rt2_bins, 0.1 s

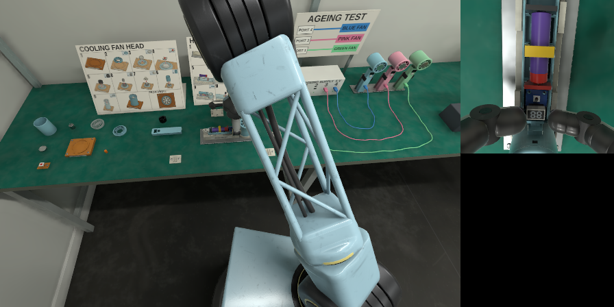R 632 312 54, 1 3 -100, 96 27 1, 20, tips 0 -23 158, 30 125 157, 0 20 161, -30 125 157. Camera 10 216 796, 54 10 -84, 18 -98 0

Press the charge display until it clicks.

0 128 128 129 128 128 128 240 128 129 128 128 128 128 128 126 128 128 128 128
